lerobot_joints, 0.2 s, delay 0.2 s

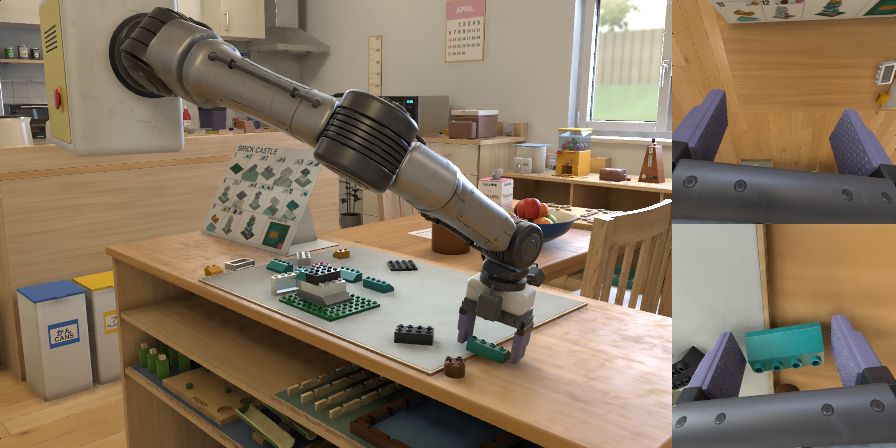R joints 48 65 -78 77 -92 61 -14, 460 -503 23, -3 14 -99, 38 -91 -14, 78. L joints -28 86 36 113 90 -98 21, 372 525 334, 0 0 -100, 0 -100 0, 94. Torso joints 578. Base. Camera -235 -1213 413, 49 85 -20, 87 -50 -1
{"right_j1.pos": 48.2, "right_j2.pos": 64.9, "right_j3.pos": -77.5, "right_j4.pos": 76.8, "right_j5.pos": -92.2, "right_j6.pos": 61.4, "right_j7.pos": -14.4, "right_grip.pos": 83, "left_j1.pos": -28.4, "left_j2.pos": 86.4, "left_j3.pos": 36.1, "left_j4.pos": 112.5, "left_j5.pos": 90.0, "left_j6.pos": -98.3, "left_j7.pos": 20.6, "left_grip.pos": 100, "t1.pos": 578.1, "forward.pos": 0.0, "left.pos": 0.0, "turn_left.pos": 0.0}

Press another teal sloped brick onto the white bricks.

{"right_j1.pos": 48.2, "right_j2.pos": 64.9, "right_j3.pos": -77.5, "right_j4.pos": 76.8, "right_j5.pos": -92.2, "right_j6.pos": 61.4, "right_j7.pos": -14.4, "right_grip.pos": 55, "left_j1.pos": -28.4, "left_j2.pos": 86.4, "left_j3.pos": 36.1, "left_j4.pos": 112.5, "left_j5.pos": 90.0, "left_j6.pos": -98.3, "left_j7.pos": 20.6, "left_grip.pos": 100, "t1.pos": 578.1, "forward.pos": 0.0, "left.pos": 0.1, "turn_left.pos": 0.0}
